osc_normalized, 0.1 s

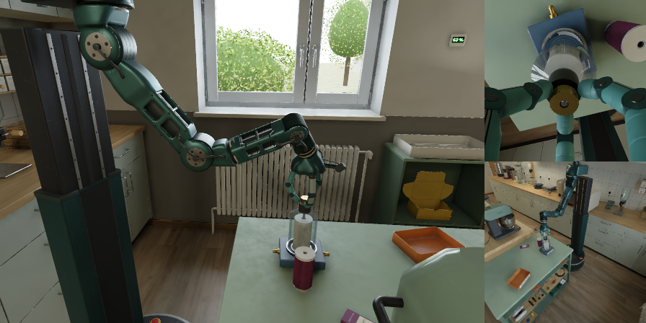R 555 210 216, -1 0 -100, -52 -86 1, 30, tips 0 -23 152, 20 12 152, -19 11 152. Base. Camera 680 -601 640, -35 87 -35, 93 38 0

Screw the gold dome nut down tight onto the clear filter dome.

[0.002, 0.004, 0.000, -0.007, 0.000, 0.347, 0.58, 0.000, 0.000, 0.000, 0.000, 0.000, 0.000, 0.000, 0.000, 0.000, 0.000, 0.000, 0.000]
